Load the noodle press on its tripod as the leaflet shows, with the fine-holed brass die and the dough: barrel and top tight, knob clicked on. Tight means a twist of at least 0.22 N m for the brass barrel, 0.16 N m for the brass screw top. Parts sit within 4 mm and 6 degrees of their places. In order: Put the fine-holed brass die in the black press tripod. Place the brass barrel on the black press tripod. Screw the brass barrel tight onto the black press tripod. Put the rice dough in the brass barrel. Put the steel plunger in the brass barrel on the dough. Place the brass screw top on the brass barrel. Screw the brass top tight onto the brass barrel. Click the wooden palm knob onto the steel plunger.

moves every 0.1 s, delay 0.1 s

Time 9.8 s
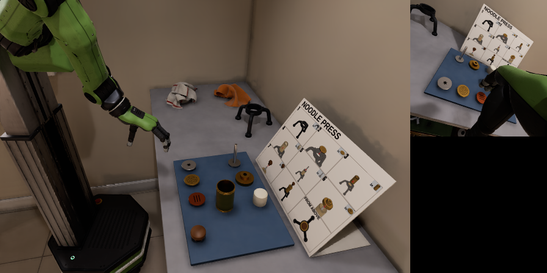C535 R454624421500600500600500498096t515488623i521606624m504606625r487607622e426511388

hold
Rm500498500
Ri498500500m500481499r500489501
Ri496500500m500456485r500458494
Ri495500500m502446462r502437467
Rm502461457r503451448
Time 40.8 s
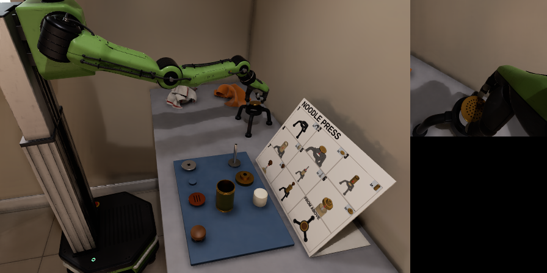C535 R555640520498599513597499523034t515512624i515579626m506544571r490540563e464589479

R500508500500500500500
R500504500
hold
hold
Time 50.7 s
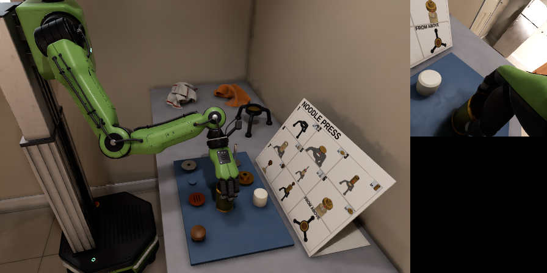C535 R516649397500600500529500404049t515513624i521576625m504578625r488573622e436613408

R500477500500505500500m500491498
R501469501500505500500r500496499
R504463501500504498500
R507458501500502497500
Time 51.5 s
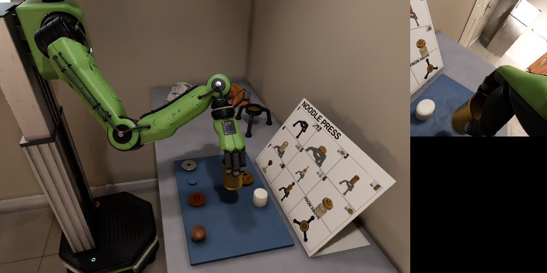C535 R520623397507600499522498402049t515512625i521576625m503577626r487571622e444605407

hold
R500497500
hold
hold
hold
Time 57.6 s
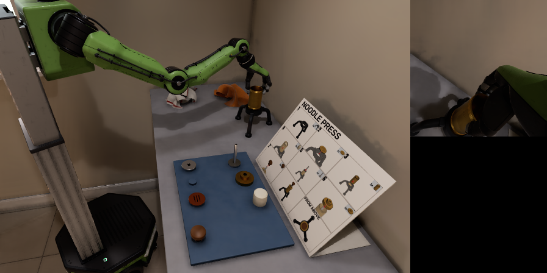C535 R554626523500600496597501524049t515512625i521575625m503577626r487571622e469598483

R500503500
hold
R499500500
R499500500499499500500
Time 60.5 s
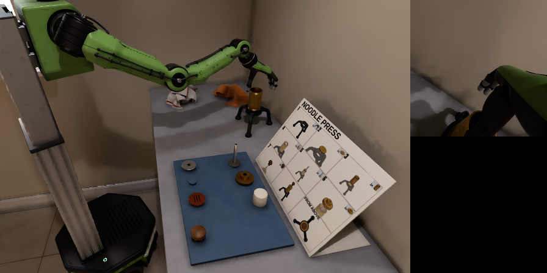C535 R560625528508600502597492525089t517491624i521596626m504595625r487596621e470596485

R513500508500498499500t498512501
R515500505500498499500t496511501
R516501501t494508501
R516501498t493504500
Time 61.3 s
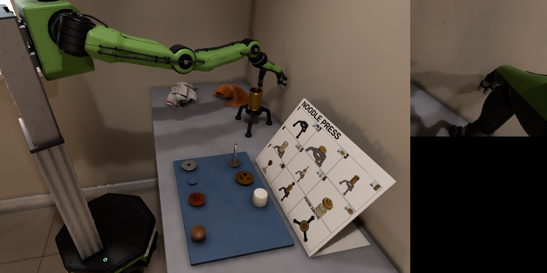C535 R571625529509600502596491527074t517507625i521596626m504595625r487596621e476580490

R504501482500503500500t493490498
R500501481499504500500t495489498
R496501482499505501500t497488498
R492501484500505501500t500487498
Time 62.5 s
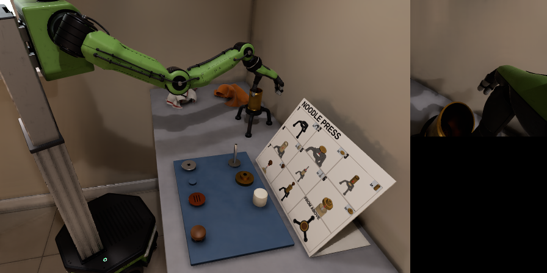C535 R563625516509600501599491515090t512490623i521596626m504595625r487596621e472597479

R490500513500497500500t508505502
R493500514500497500500t507507502
R497500515500496500500t505508502
R500500516500496500500t503509502
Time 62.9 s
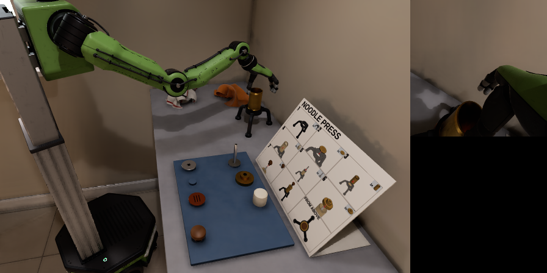C535 R559625522509600501598491519090t518491623i521596626m504595625r487596621e469599481

R503500515500496500500t502510501
R506500514500497500500t500510501
R509500513500497500500t498509501
R511500511500497500500t496508501
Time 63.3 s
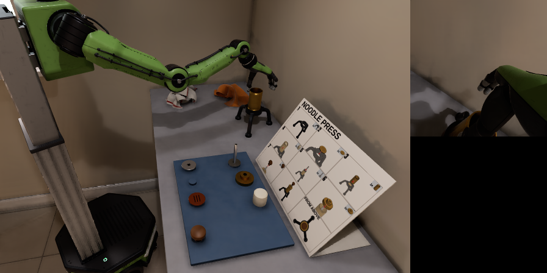C535 R560625528508600502597491525085t521496624i521596626m504595625r487596621e470597485

R513500508t495507501
R514500505500498500500t493506501
R515500501t492505500
R515500498t492503500
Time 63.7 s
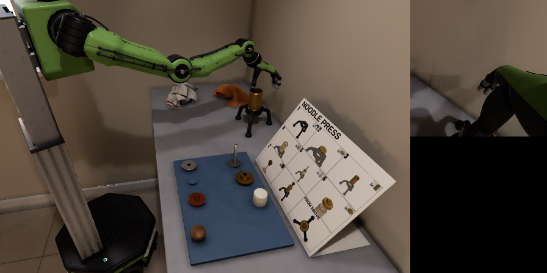C535 R565625531508600502596492527079t520501625i521596626m504595625r487596621e473589489

R515500493t491501500
R513500490500500499500t490498500
R511500486500501499500t490495499
R508501485500502500500t491493498
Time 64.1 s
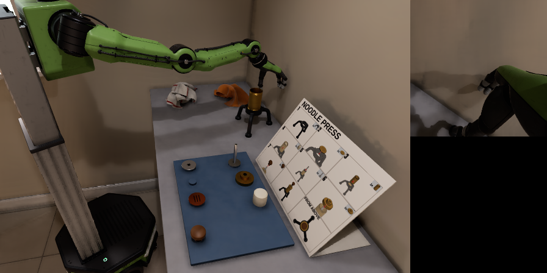C535 R571625529509600502596491527074t516507626i521596626m504595625r487596621e476580490

R504501489t493490498
Rt496488498
Rt499487498
Rt500487498
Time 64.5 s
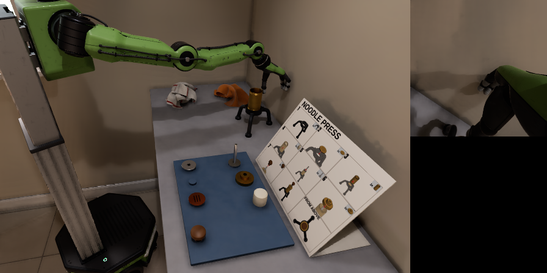C535 R573625526509600502596491525076t510505625i521596626m504595625r487596621e478577488

R498500498t502486498
R498500492500502500500t503486497
R498501485500504500500t504486497
R495502482500505501500t503488497
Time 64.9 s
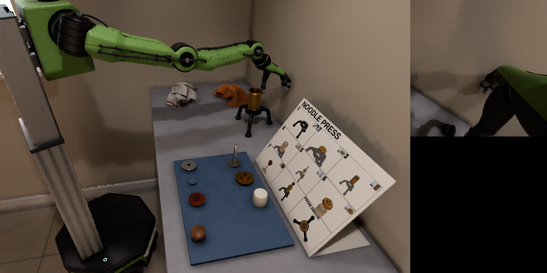C535 R573625524509600502597491523081t512500625i521596626m504595625r487596621e478578488

R491502483500505501500t503488498
R488502486500505500500
R485502489499504500500t504490498
R483501493499503501500t506491498
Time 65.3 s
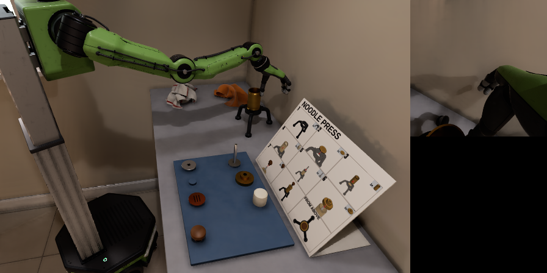C535 R571625517509600502598491516085t510496624i521596626m504595625r487596621e476587483

R482500497500502501500t508493498
R483500501t509497499
R484500504t510501500
R486500508500499500500t509503501
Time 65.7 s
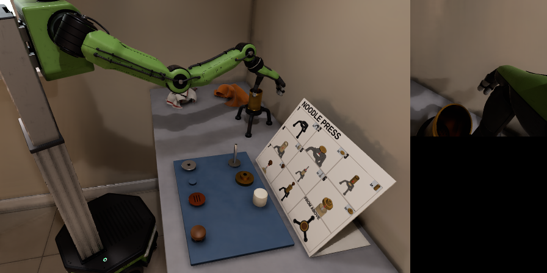C535 R564626516509600501599491515092t513488622i521596626m504595625r487596621e472595480

R488500510500498500500t508505501
R491500512500497500500t507506501
R494500514500497500500
R497500515500497500500t504506501
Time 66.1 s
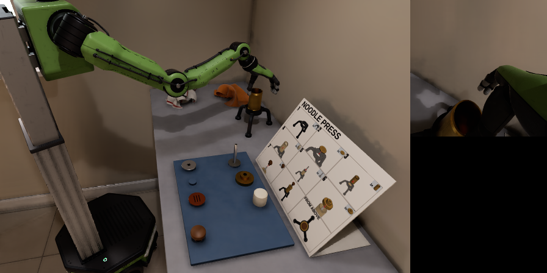C535 R560626520509600501598491518090t518491623i521596626m504595625r487596621e470599480

R500499516500496500500t502506501
R503500515500496500500t499506501
R506500514500497500500t498506501
R509500513500497500500t496505501
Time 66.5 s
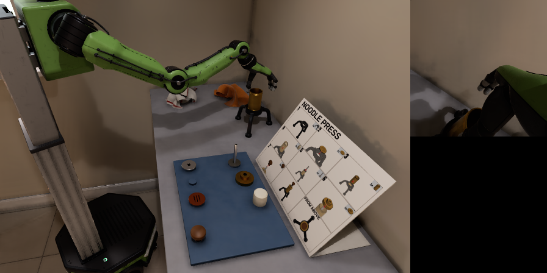C535 R559626526508600502597491524086t521495624i521596626m504595625r487596621e469598484

R511500511500497500500t495505501
R513500508t494506501
R514500506500498500500t494507501
R515500502t492507500
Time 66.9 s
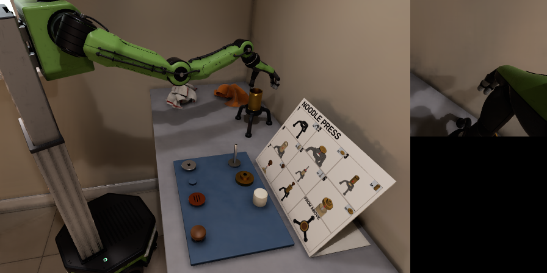C535 R563626531508600502596492527084t520497624i521596626m504595625r487596621e472592488

R516500499500499499500t491505500
R516500494t491503500
R515500490t490501500
R513501486500501500500t490498499
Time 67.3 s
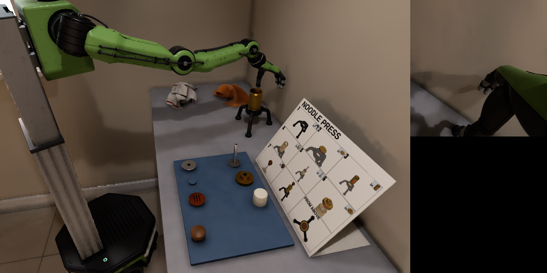C535 R569625531508600502596491527076t518505625i521596626m504595625r487596621e475582490

R509501484500502500500t492495499
R504500482499503500500t494494499
R501500481499505500500t497492499
R497501480500506500500t499492499
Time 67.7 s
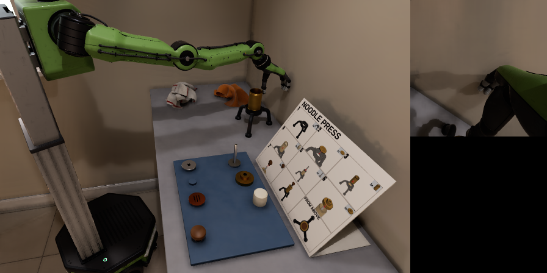C535 R573625524509600502597491524076t510504625i521596626m504595625r487596621e478577488

R493501482500506500500t501492499
R489501485500505500500t502492499
R486501488500504500500t504492499
R484500492500503500500t505493499
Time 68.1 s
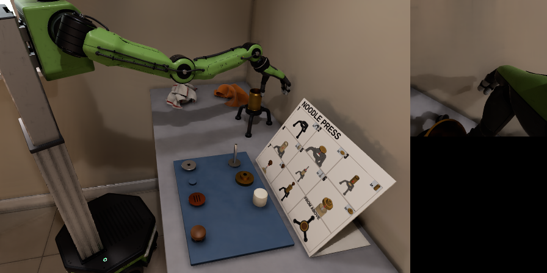C535 R571626517509600502598491516082t509499624i521596626m504595625r487596621e476587483

R483500496500502500500t506494499
R484500501t506495500
R485500504t507497500
R486499508500498501500t507500500
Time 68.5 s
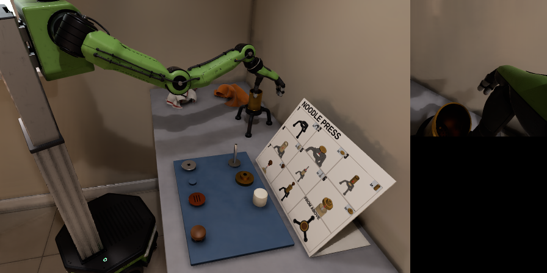C535 R564626515509600501599491514088t512493623i521596626m504595625r487596621e472596479

R488499512500497501500
R491499514500496500500t505503501
R493500515500496500500t504504501
R493500516500496500500t503505501
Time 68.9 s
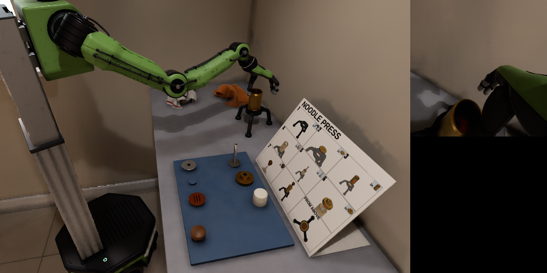C535 R559626520509600501598491518088t517493623i521596626m504595625r487596621e469600480

R491500516500495500500t501506501
R491503508495492501500t500505501
R492506499490489502500t498501501
R493508495487487502500t497500500
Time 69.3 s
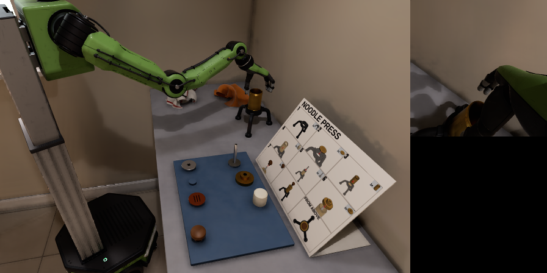C535 R556627524508600497596493527082t518499625i521596626m504595625r487596621e468601482

R494507495488487502500t497499500
R496505497492492502500
R498501499497497501500
hold
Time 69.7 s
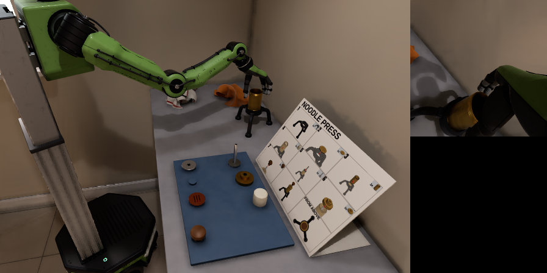C535 R554629522507598484591500541083t515498625i521596626m504595625r487596621e468601483

hold
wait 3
R501500500
hold
hold
